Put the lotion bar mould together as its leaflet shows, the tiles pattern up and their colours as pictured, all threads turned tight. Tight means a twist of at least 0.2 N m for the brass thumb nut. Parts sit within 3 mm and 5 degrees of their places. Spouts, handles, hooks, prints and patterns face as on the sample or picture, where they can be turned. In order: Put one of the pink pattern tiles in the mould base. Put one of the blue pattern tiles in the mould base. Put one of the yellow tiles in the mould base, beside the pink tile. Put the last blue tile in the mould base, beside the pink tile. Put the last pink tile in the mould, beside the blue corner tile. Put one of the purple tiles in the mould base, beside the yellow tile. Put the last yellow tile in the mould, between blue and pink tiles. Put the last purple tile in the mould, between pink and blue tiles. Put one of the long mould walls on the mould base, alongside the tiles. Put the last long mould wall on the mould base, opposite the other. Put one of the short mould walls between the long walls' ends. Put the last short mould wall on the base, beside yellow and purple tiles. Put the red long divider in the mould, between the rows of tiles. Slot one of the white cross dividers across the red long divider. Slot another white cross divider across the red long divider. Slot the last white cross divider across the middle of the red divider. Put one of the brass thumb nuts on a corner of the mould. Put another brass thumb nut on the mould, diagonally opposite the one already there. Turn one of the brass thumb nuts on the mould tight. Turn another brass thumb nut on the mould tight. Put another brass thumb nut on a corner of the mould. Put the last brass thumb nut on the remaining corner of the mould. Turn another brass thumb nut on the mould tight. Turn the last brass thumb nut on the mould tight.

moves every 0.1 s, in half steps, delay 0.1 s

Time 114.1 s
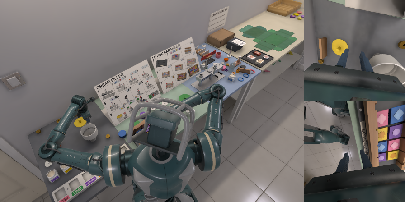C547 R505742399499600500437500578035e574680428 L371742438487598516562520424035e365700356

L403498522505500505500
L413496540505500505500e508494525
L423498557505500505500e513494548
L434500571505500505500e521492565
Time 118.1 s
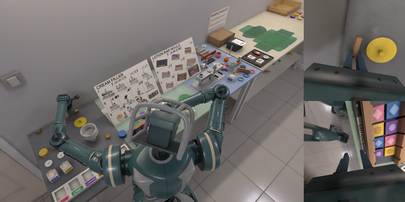C547 R509737405499600500437500578035e582679425 L342749458482596523561530426012e370701372

R534450566 L538436477498508500500
R532454560 L555450471498516498500
R528462549 L571468467496524499500
R521472536 L585484466493530497500
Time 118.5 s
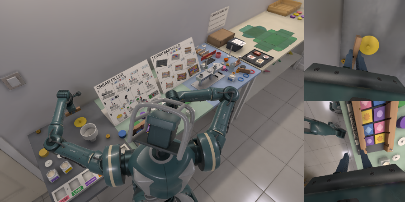C547 R516727419499600500437500578035e591679421 L354738452484596523552528419012e368699365

R511484522 L594496464491534498500
R505492511 L598502463491536498500
L596502464493536495500
L598502463493538495500
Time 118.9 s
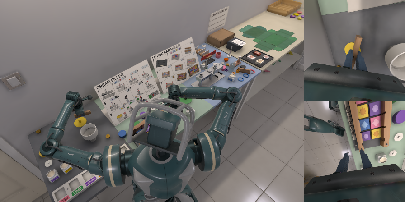C547 R517724422499600500437500578035e592679420 L375737444492597521529523407012e366699360

L598502463491538498500
L598502463491538498500
L598502463493536495500e504492507
L598502463491536498500
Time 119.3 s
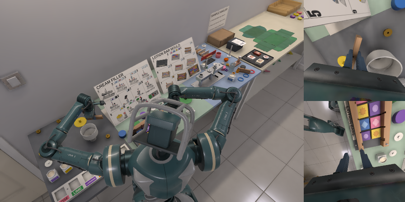C547 R517724422499600500437500578035e592679420 L397738436499598517501517402012e366698360

L596500464492538500500
L594502462492538500500
L594502462494536501500
L594500464494536501500
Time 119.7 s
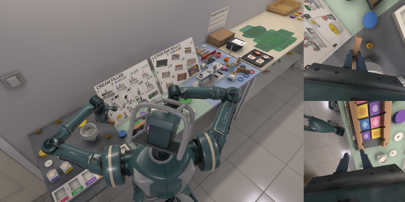C547 R517724422499600500437500578035e592679420 L418738428502599512473512404012e368698366

L594500464492536502500
L594500464493536504500
L594500462493536504500e535484564
L594500462492536502500
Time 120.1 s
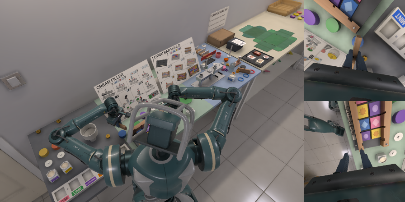C547 R517724422499600500437500578035e592679420 L439738420501600506447506415012e374696379

L592500464494536501500
L587504466494534501500
L579508470494532501500
L560512476496524501500
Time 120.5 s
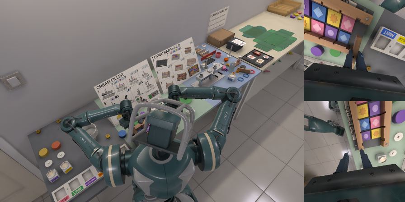C547 R517724422499600500437500578035e592678420 L459739412500600501427501432012e386694394

L540514485498516500500
L522514491498508500500
L507512496
L500506500500500500500
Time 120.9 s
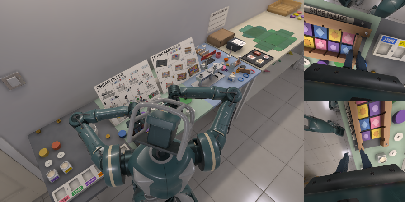C547 R517724422499600500437500578035e592678420 L465742410500600499422499438012e391695399

hold
hold
L500502500
L502504500
L502508500
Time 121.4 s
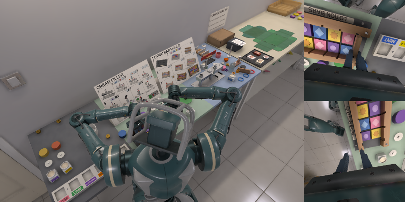C547 R517724422499600500437500578035e592679420 L465742410500600500422499438012e391696399

L502512500
L500512500
L500510500
L500508500
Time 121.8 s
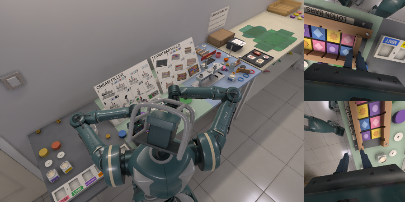C547 R517724422499600500437500578035e592679420 L465745410500600500422500438012e391697399

L500506500
hold
hold
hold
L500506500
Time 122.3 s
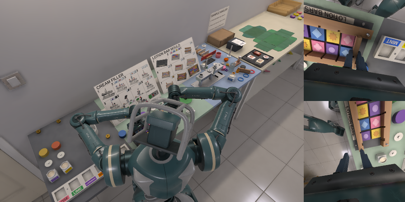C547 R517724422499600500437500578035e592679420 L465746409500600500422499438012e391698399

L500512500
L500520500
L500526500
L500528500
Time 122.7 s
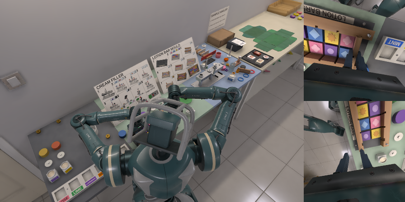C547 R517724422499600500437500578035e592679420 L465750410500600500422499438012e391700399

L500524500
L500514500
L500506500
hold
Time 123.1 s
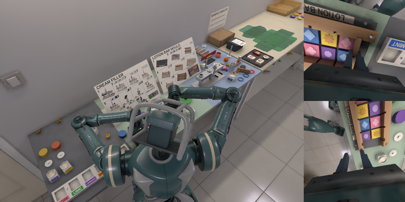C547 R517724422499600500437500578035e592678420 L465754410500600499422499438012e391702399

L500502500
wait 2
L500502500500500500510
hold
L500500500
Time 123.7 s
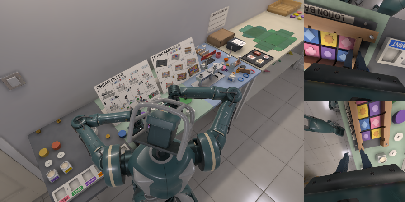C547 R517724422499600500437500578035e592679420 L465754410500600499422499438021e391702399

hold
hold
hold
L500488500e498486500
L500474500
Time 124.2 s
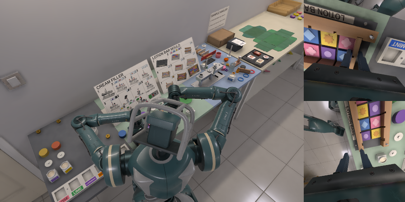C547 R517724422499600500437500578035e592678420 L465753410500600499422499438022e391701399

L500454500
L500434500
L498416500
L498406500
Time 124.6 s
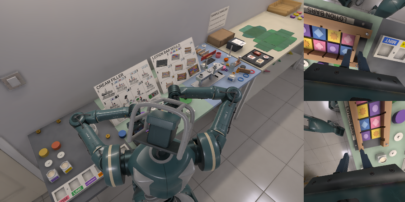C547 R517724422499600500437500578035e592678420 L465738410500600500422500438022e391694399

L500404500
L500404500e510432490
L500414500e509428484
L500426500e510434481
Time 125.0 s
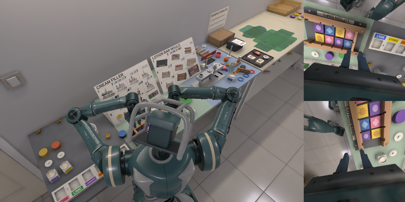C547 R517724422499600500437500578035e592679420 L465717410500600499422500438022e393680397

L500448500e507452484
R500500500 L500468500e503468487
L500486500
hold
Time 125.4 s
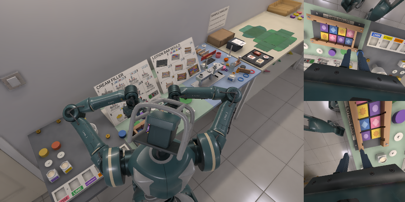C547 R517724422499600500437500578035e592679420 L465709409500600499422500438022e393672394

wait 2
B501498499
B503495496
B506491494
B509486492
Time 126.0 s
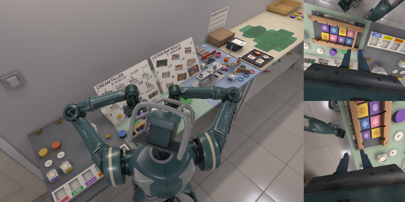C547 R519724422499600500438500578035e595679421 L467709411500600499421500438022e396672397

B512483490
B514480487
B515477485
B517473483
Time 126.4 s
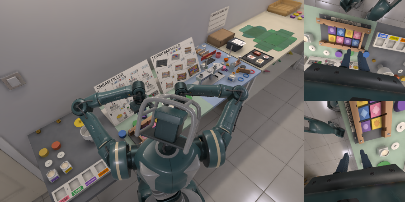C547 R529724428499600500441500581035e606679424 L476709418500600499419500441022e406672408

B519470482
B520468481
B521467479
B522465478
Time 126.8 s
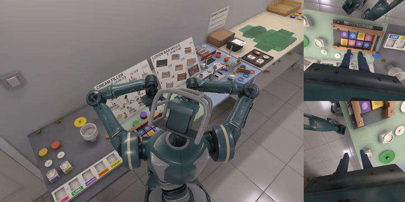C547 R547724437499600500446500584035e624679428 L494709430500600499416500446022e424672424

B523464477
B524462476
B524462476
B524462477
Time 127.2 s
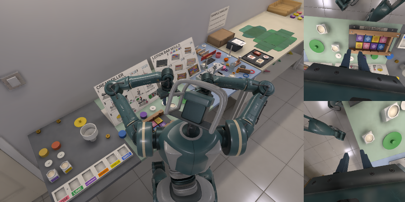C547 R569724446499600500452500588035e645679432 L516709443500600499412500452022e445672442

B524463477
B524464477
B523464478
B522465479
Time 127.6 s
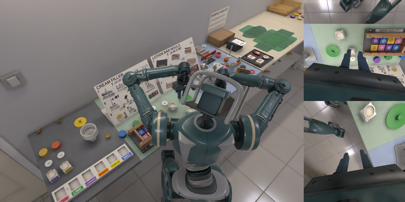C547 R592724453499600500458500591035e667679434 L538709454500600499409500459022e468672458

B520468480
B519471481
B517473483
B516475485
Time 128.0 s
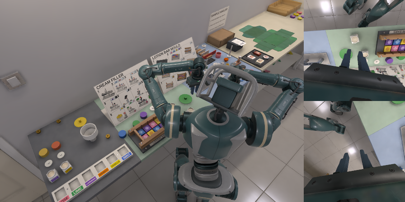C547 R612724458499600500464500593035e684679434 L558709462500600499407500464022e487672470

B514479487
B512482489
B509486491
B507490493
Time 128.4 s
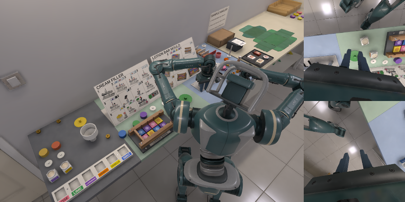C547 R625724461499600500467500595035e695679434 L571709467500600499405500468022e500672477

B504493495
B502497498
B504498498
B511495494
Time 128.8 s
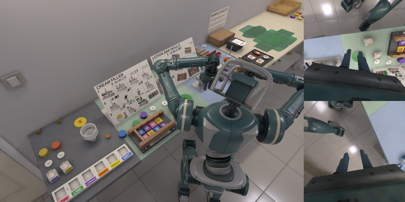C547 R628724461499600500469499595035e698679434 L575709468500600499405500469022e503672479

B520490489
B529485484
B536481480
B543478476
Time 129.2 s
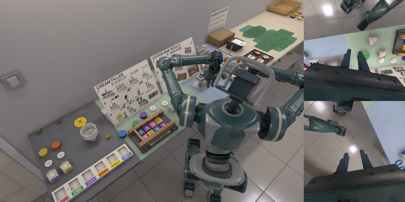C547 R638724468500600500472499596035e709678439 L585709477500600500404500473022e516672493

B549475472
B553473470
B556471468
B558470467
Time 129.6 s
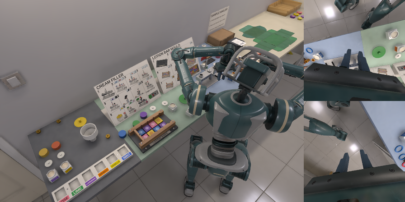C547 R661724482499600500481500598035e730679447 L609709495500600499402500481022e543672518

B559469466
B558469467
B556471468
B553473470
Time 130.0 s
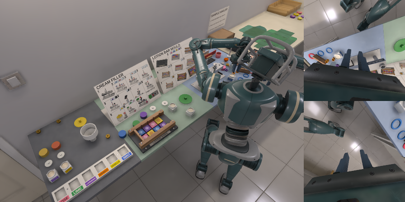C547 R690724495499600500491500600035e754679453 L640709514500600499400500492022e576672544

B549475472
B542478476
B536481479
B529486484
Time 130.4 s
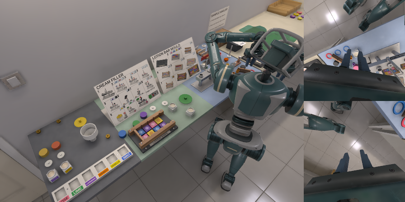C547 R714724504499600500499500600035e773679456 L665709527500600499400500500022e602672560

B520490489
B511494493
hold
hold
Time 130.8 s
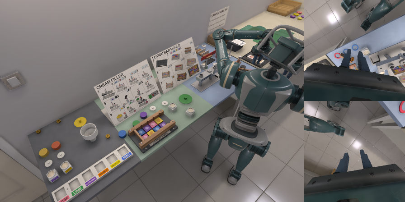C547 R723724506499600500503500600035e779679457 L675709531500600499400500503022e611672565

hold
hold
hold
R500500500500500500495 L494504510500494500500
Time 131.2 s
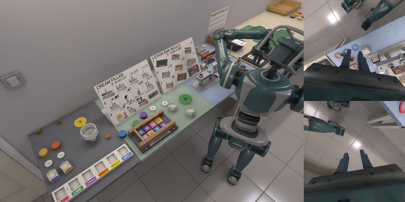C547 R723724506500600500503500600035e779679457 L675709531500600499400500503022e610672565

R498500502 L485508522500484500500
R494502510500502500500 L473512541500472500500
R486506522500504500500 L464516559500462500500
R475512543500508500500 L455522572500452500500
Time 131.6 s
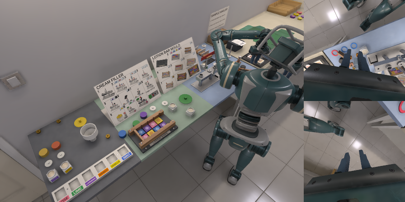C547 R722725508499600501504500600030e778678460 L671711537500600499401500487022e601676565

R465518561500512500500 L449526581500446500500
R456522576500514500500 L447526584500444500500e426526488
R452524585500514500500 L447526584502444500500e433522485
R451524589500516500500 L447526584502442500500e441526485
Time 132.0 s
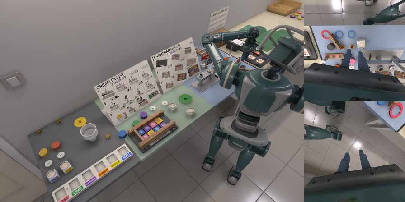C547 R713729522499600500513500599030e769679476 L659717555500600499414500448022e585682563

R451524589500516500500 L447526584500444500500e451524484
R450524587502516500500 L447526584500444500500
R448524588502516500500 L447524584502444500500
R449524590500516502500 L447524584502444502500
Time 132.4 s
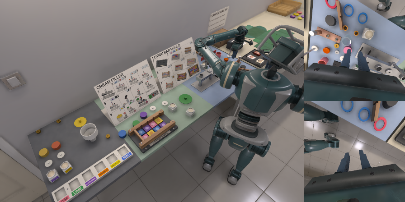C547 R702734542500600500525500597030e754681492 L647723574501600499445500416022e574688560

R450524587502516502500 L449526583500444502500
R454526584502516500500 L447526584500444500500
R456526578502514500500 L447526584502444500500
R466526559502510500500 L448526586502444500500
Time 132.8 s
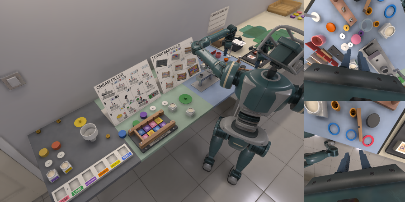C547 R691740561500600500536501593030e736685503 L635729593501600499485499401022e570691558

R478526540500508500500 L449526583502444500500e498502498
R489520523 L449524583502444502500
R494514510 L450524585500444502500
L454528578500448500500
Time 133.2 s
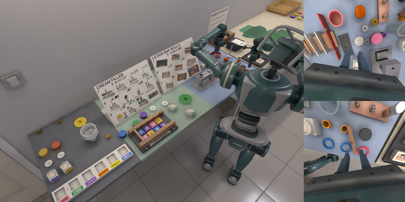C547 R686745568500600499541501591030e729689506 L623734612500600500529500404022e572692559

L457528573502452500500
L466528557502462500500
L478526540502474500500
L491520523500486500500
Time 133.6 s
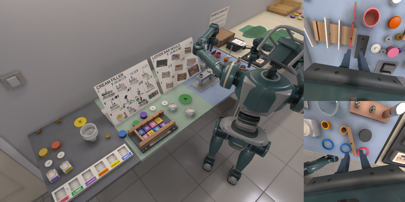C547 R686745568500600500541500591030e729689506 L613741626500600500559500419022e576694561

L498514509
hold
hold
L500498500502500500500
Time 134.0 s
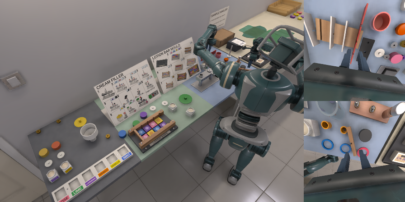C547 R686745568500600500541500591030e729689506 L613743628500600500562500422022e577694562

hold
hold
R500506500500500500489 L502506498
R502514498500502500500 L499512496
